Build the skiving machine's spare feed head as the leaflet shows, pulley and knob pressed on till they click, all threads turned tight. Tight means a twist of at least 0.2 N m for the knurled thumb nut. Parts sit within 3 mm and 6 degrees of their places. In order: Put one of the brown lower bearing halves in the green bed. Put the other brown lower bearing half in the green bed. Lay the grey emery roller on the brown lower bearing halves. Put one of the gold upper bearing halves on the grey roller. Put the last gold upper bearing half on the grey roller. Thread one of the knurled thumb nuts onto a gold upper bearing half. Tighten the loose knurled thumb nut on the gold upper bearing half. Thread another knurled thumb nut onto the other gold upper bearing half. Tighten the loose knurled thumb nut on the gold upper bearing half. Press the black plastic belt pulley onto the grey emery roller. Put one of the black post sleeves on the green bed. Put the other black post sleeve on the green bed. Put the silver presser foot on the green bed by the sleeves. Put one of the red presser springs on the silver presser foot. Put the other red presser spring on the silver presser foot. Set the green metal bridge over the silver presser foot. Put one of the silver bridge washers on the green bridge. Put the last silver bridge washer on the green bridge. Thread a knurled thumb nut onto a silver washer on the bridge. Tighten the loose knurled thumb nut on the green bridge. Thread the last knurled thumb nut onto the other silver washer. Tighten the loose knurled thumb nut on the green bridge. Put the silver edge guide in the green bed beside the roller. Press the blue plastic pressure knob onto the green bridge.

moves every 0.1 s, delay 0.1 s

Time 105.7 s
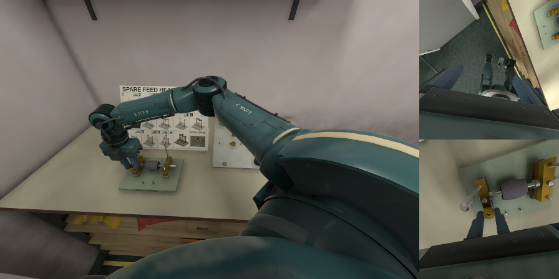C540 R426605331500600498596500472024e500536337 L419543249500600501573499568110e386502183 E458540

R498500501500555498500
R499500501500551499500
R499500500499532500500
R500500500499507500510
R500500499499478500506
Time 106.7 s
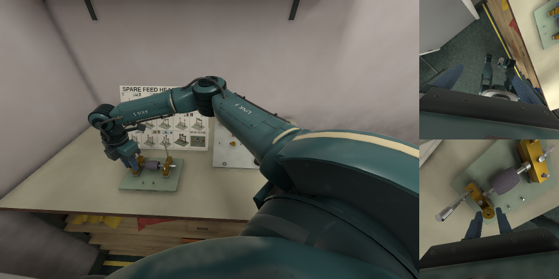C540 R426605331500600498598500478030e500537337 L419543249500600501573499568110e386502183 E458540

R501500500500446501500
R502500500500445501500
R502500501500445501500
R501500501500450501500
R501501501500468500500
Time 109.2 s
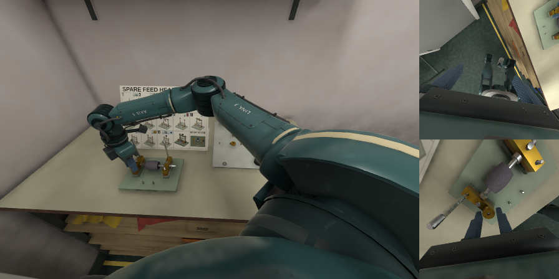C540 R425605331500600498591499458031e500537337 L419543249500600501573499568110e386502183 E458540

R502500500500445500500
R502500500500446500500
R501500501500445501500
R501500501500446501500
R502500501500449500500
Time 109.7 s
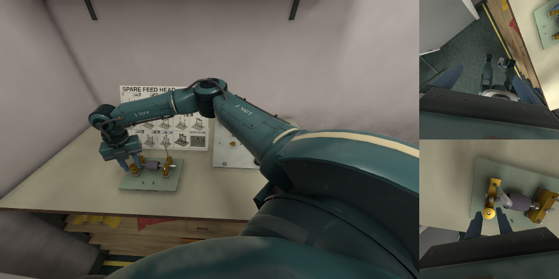C540 R426605331500600498582501558031e501538338 L419543249500600501573499568110e386502183 E458540

R501500501500469500500
R500500500499493500469
R499500500500522500500
R499500499500544500500e498494499
R498500499500553500500
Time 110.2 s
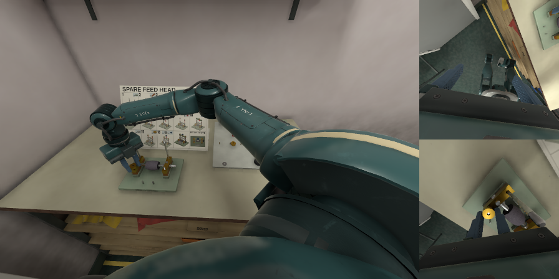C540 R426605331500600498573501568025e501537337 L419543249500600501573499568110e386502183 E458540

R498500499500555499500
R498500499500554499500
R498500500500554499500
R498500500500555499500
R498500501500555498500
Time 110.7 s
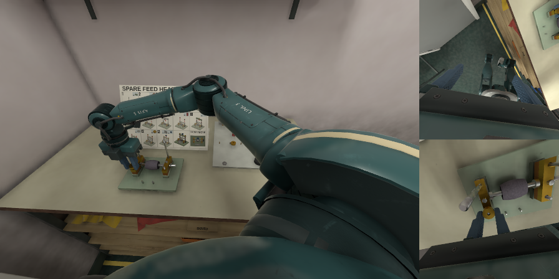C540 R425605331499600498596500472025e500536337 L419543249500600501573499568110e386502183 E458540

R499500501500555498500
R499500501500551499500
R499500501499531499500
R500500500499512500500
R500500500500503500500
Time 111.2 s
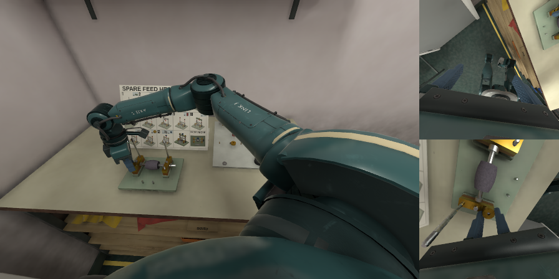C540 R425605331500600498547498412025e499535336 L419543249500600501573499568110e386502183 E458540

hold
hold
R501500499500478500510
R501500499500457500506
R501500499500450501500
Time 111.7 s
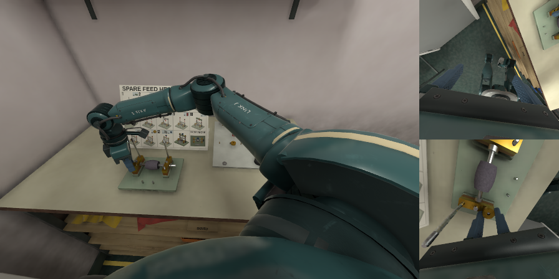C540 R425605331500600498565498424030e499535336 L419543249500600501573499568110e386502183 E458540

R502500499500449501500
R502500499500449500500
R502500500500449500500
R502500500500449501500
R502500500500450501500
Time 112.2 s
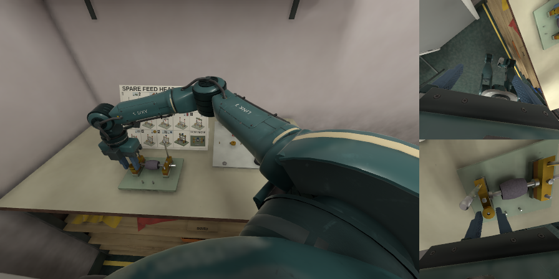C540 R426605331500600498599500510030e500537337 L419543249500600501573499568110e386502183 E458540

R501500501500450501500
R501500501500453501500e501500501
R501500501500471500500
R500501500500493500469
R499501499500518500500
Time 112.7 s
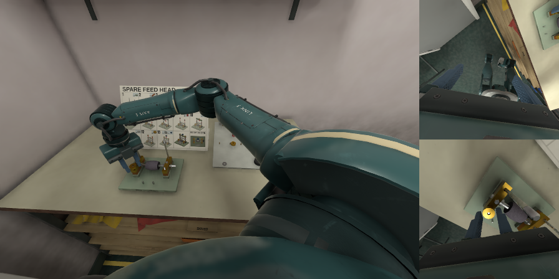C540 R427605331500600498567501574030e501538338 L419543249500600501573499568110e386502183 E458540

R499500499500537499500
R499499499500545499500
R499500500500546499500
R498500500500547500500
R498500500500546500500e499495499
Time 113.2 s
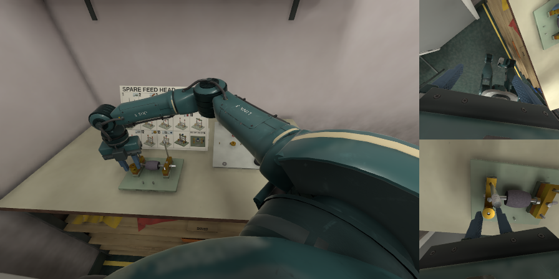C540 R426605331500600498599500511026e500538337 L419543249500600501573499568110e386502183 E458540

R498500500500547499500
R498500500500544499500
R499500501500527500500
R500500501500510500500
hold
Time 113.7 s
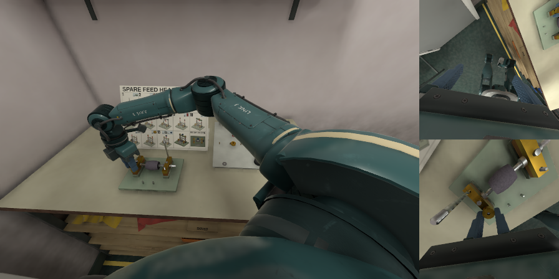C540 R425605331500600498585499447024e499536337 L419543249500600501573499568110e386502183 E458540

hold
R500500500500515500500
R499500501500530499500
R499500501500534499500
R499500501500531500500
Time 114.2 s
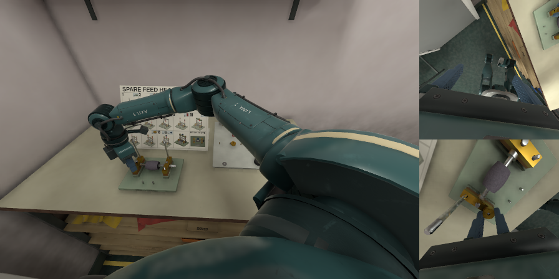C540 R425605331500600498566498425023e499536336 L419543249500600501573499568110e386502183 E458540

R500500501500521500500
hold
hold
R500500500500502500510
hold
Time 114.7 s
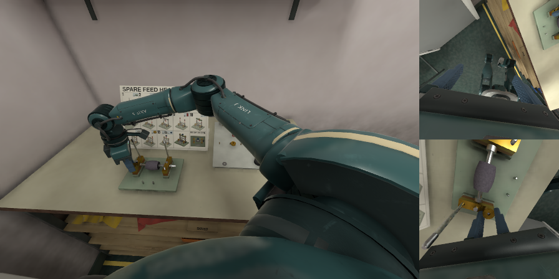C540 R425605332500600498548498412024e499536336 L419543249500600501573499568110e386502183 E458540

hold
hold
hold
hold
R500491500500499500500
R502480500500497500500
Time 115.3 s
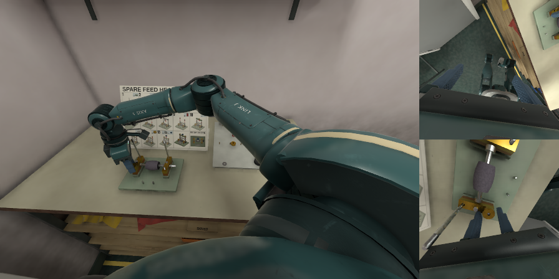C540 R425605332500600498546498411033e499535336 L419543249500600501573499568110e386502183 E458540

R511472500500496500500
R523470500500496500503
R540482500500496500500
R554497500500495500500
R561506501499495500500
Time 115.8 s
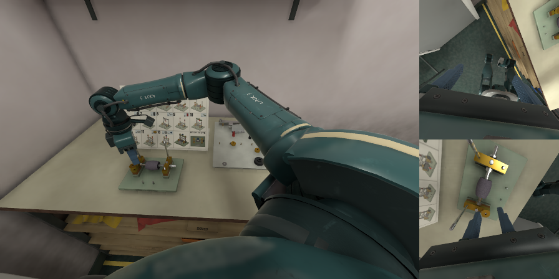C540 R439593332500600498553499415036e516528343 L419543249500600501573499568110e386502183 E458540

R562510501499496500500e559499511
R562512500
R563511501500500499500
R563511503500503500500
R562511506500506500500
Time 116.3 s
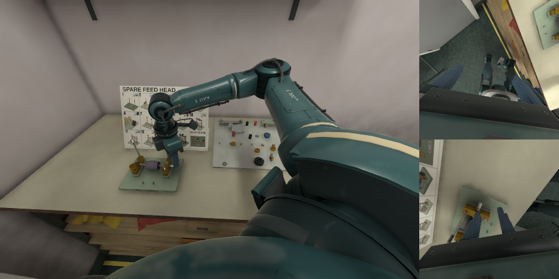C540 R473598332499600498556499417036e551530345 L419543249500600501573499568110e386502183 E458540

R560511511500509499500
R559511516500510499500
R558511522500510499500
R557510526500508500500
R556510528500507500500
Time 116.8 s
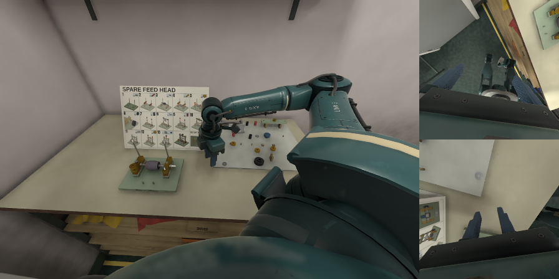C540 R505604341498600499541500409036e584538332 L419543249500600501573499568110e386502183 E458540

R555509529500506500500
R555509530500504499500
R555509529500503499500e524511471
R553509528
R550508526501501500500
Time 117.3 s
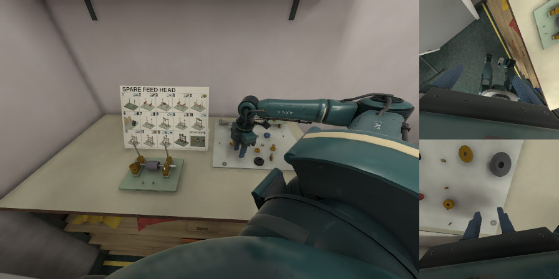C540 R535609358497600499533500406036e600543316 L419543249500600501573499568110e386502183 E458540

R543507522
R534506518500501499500
R523504513
R513502507
R506501503
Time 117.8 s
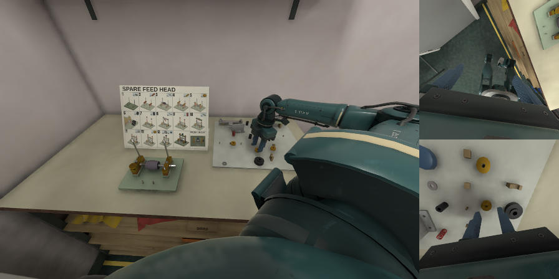C540 R554612368497600499532500405036e603544311 L419543249500600501573499568110e386502183 E458540

R501500501e500504499
hold
hold
hold
hold
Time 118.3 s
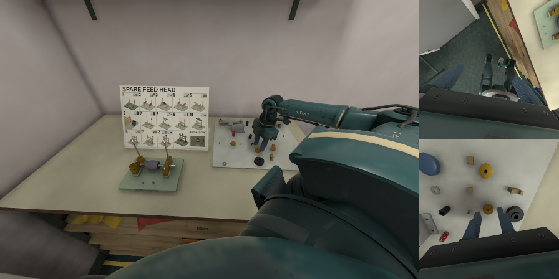C540 R555612368498600499532500405036e603545311 L419543249500600501573499568110e386502183 E458540

hold
R500504501500502500500
R500509502501504500500
R500512501501504500500
R500512500500503500500
R500509500500502500500
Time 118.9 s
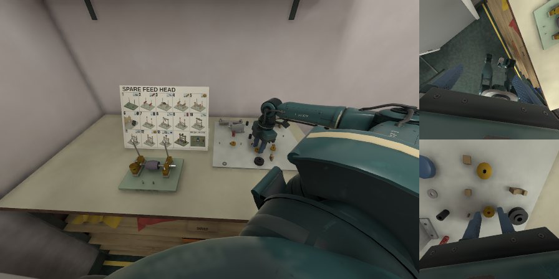C540 R555617369498600500527501404036e603545312 L419543249500600501573499568110e386502183 E458540

R500506501
hold
hold
R500500500500500500464
hold
hold
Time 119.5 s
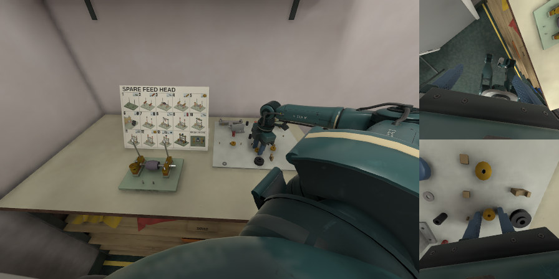C540 R555618369498600500526501403032e603544312 L419543249500600501573499568110e386502183 E458540

hold
hold
hold
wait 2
R498491499500499500500
R493483497500497500500
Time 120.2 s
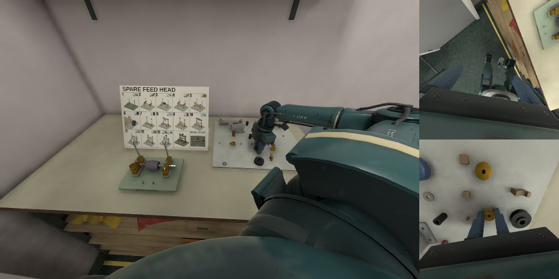C540 R555618369498600500526501404023e603544312 L419543249500600501573499568110e386502183 E458540

R480482492500492500500
R466485487500484500500
R454489482500475499500
R446491479500469500500
R445493478500465500500
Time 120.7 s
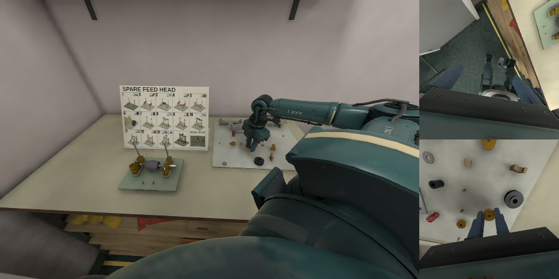C540 R538610362498600500554501416023e598542319 L419543249500600501573500568110e386502183 E458540

R448493479500464500500
R451493481500464500500
R453494482500464500500e468490526
R454494482500464501500e466487525 Le500498500
R454494482500464501500
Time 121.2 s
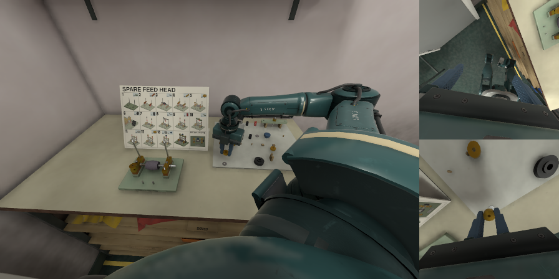C540 R510607350499600499596501471023e581538334 L419544249500600501573500568110e386502183 E458540

R454493482500464500500
R453493481500465500500
R451493481500465501500
R450493480500465501500e450488514
R448493479500468500500
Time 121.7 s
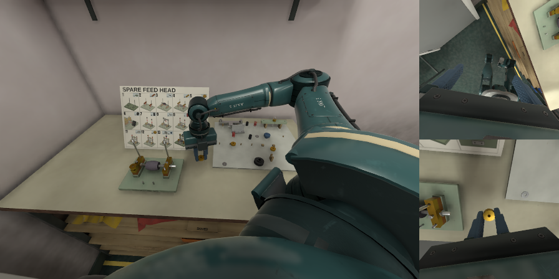C540 R484603340499600499592501539023e555532345 L419544249500600501573500568110e386502183 E458540

R449493480500472500500
R456494482500479501500
R466495486500486501500
R477496491500493501500
R485498494500497500500
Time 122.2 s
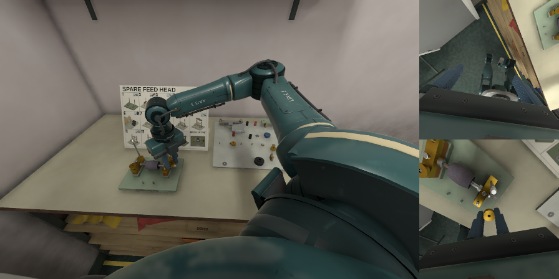C540 R461599330500600499568501573023e533529346 L419543249500600501573500568110e386502183 E458540

R492499497
hold
R500500500
R500500500
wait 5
R497502503
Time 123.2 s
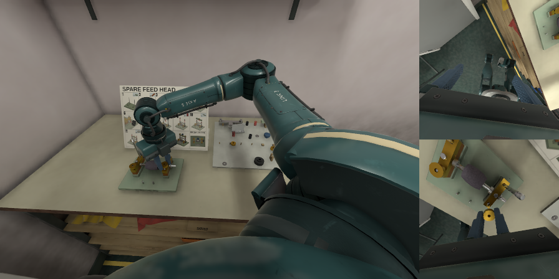C540 R458599329500600499568501574023e530529346 L419543249500600501573499568110e386502183 E458540

R495505505
R496505505501500501500
R497504504
R498505502
R499507501
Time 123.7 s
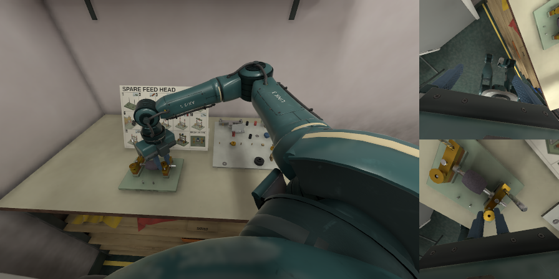C540 R456601331499600499568501574023e529531346 L419543249500600501573499568110e386502183 E458540

R500508500
R500508500
R500505500
hold
hold
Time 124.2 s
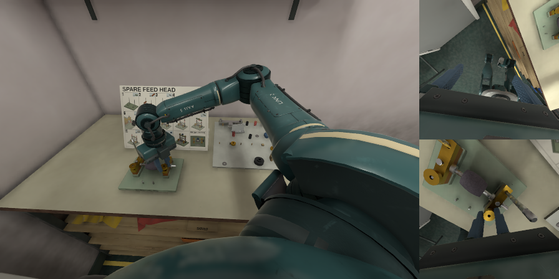C540 R456604331499600499568501574023e528532346 L419543249500600501573499568110e386502183 E458540

R500502500500520500500
R500502500500541499500e497495499
R500502500500549499500
R500502500500550499500
R500502500500549499500
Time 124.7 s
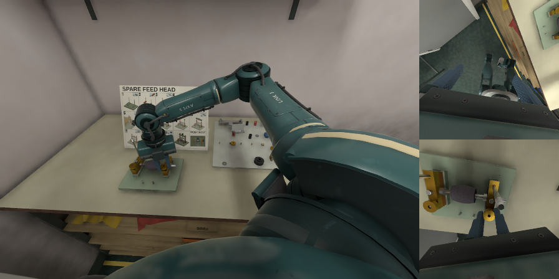C540 R456604331500600500599500515023e528530346 L419543249500600501573499568110e386502183 E458540

R500502500499549499500
R500502500499549499500
R500502500499550499500e496496499
R500502500499549499500
R500502500499546499500
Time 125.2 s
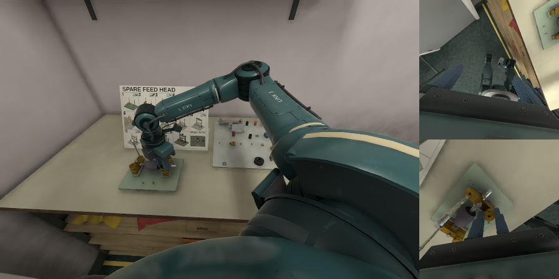C540 R456605331501600499571499430023e527529346 L419543249500600501573499568110e386502183 E458540

R500502500499529499500
R500502500499507499510
R500501499500480500508
R499500499500458500500
R500499499500448500500
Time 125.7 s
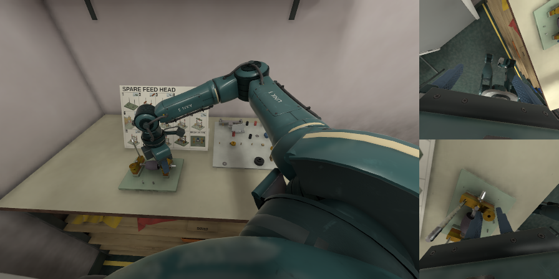C540 R456605331501600499576499436031e527530346 L419543249500600501573499568110e386502183 E458540

R500499499499447501500
R501500499499446501500e501499500
R501500500500447501500
R501499499500447501500
R501499499500447500500
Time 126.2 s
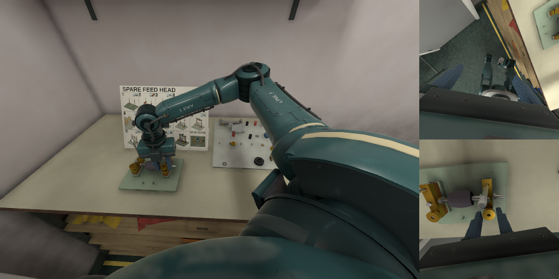C540 R456605330500600498595501531031e528531346 L419543249500600501573499568110e386502183 E458540

R501499500500446500500
R502500501500450501500
R501500501500470501500
R500500500500493500469
R499500499500521500500
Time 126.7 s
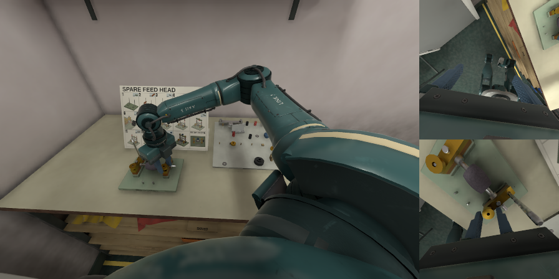C540 R457604330500600498555501583029e529532346 L419543249500600501573499568110e386502183 E458540

R499500499500543500500e497495499
R499500499499552499500
R499500499499553499500
R498500499500554499500
R498500500500553499500
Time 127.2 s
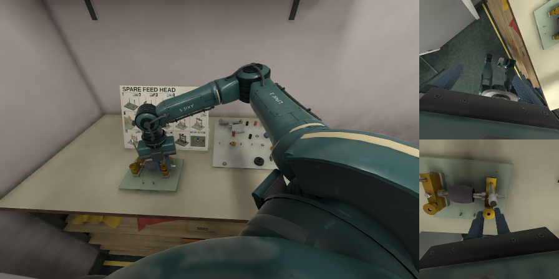C540 R456604330500600498600500506025e528531346 L419543249500600501573499568110e386502183 E458540

R498500500500554499500e497495499
R498500501500553499500
R498500501499553499500
R499500501499550499500
R499500501500531499500
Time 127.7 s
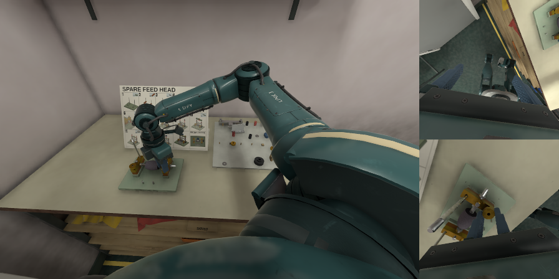C540 R455604330499600498559499419025e527530346 L419543249500600501573499568110e386502183 E458540

R500500500500507499510
R500500499499479500506
R501500499499458500500e500500500
R502500499500448500500
R502500499501447501500
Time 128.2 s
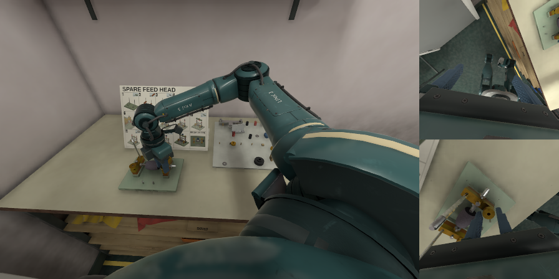C540 R455604330500600498588499452031e527530346 L419543249500600501573499568110e386502183 E458540

R502500500500447501500
R502500500500446500500
R502500500500446500500e500500500
R502500500500447501500
R501500501500447501500
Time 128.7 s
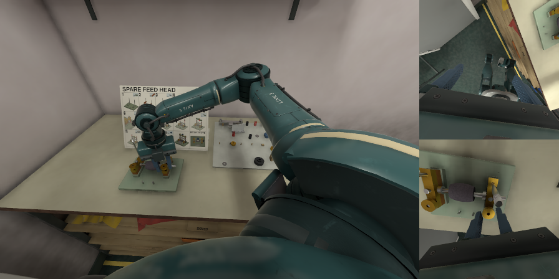C540 R456604330500600498587501550031e528531346 L419543249500600501573499568110e386502183 E458540

R501501501500450501500
R501500501500470501500
R500500500500493500469
R499500500500521499500
R499500499500543499500e497495499
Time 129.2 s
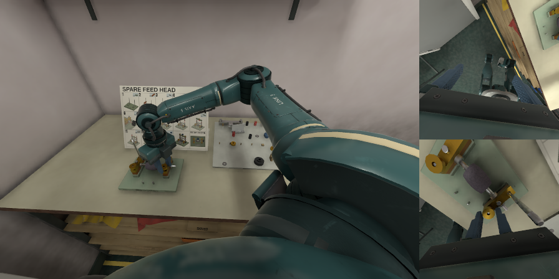C540 R457604330500600498565502576024e529532346 L419543249500600501573499568110e386502183 E458540

R499500499500552500500
R498500499500554500500
R498500500500554499500
R498500500500553499500
R498500500500553499500e496496499
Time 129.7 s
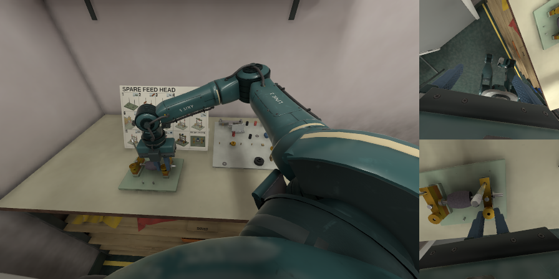C540 R456604330499600498599500485023e528531346 L419543249500600501573499568110e386502183 E458540

R498500501500553499500
R499500501499554499500
R499500501499550499500
R499500501499530499500e497496499
R500500500499510499500
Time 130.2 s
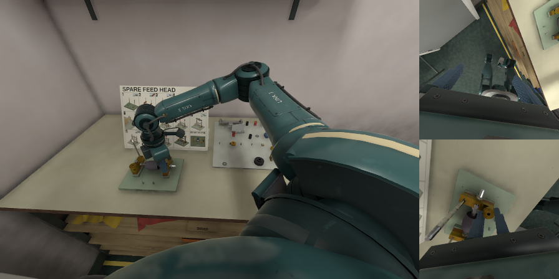C540 R455605330499600498552499415023e527529346 L419543249500600501573499568110e386502183 E458540

hold
hold
R501500499500477500510
R501500499500454500508
R501500499500447500500
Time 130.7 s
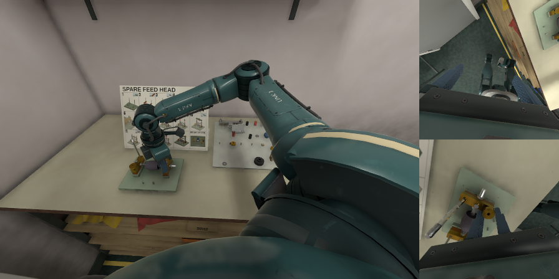C540 R455604330500600499576499435031e527530346 L419543249500600501573499568110e386502183 E458540

R501500499500447500500
R502500499500447500500
R502500500500447500500e501499500
R502500501500446501500
R502500500500447501500
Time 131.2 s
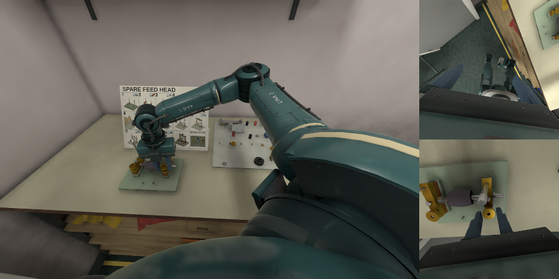C540 R456604330500600498595501532031e528531346 L419543249500600501573499568110e386502183 E458540

R502500501500447500500
R501500501500450500500
R500500501500469501500
R500500500500493501469
R500500499500521500500
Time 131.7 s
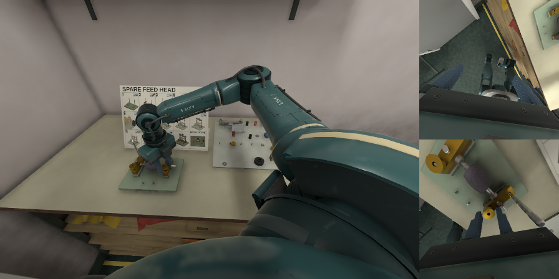C540 R457604330500600498555502583029e529532346 L419543249500600501573499568110e386502183 E458540

R499500499500543499500e496495499
R499500499500553499500
R498500499500553499500
R498500500500553499500
R498500500500554499500
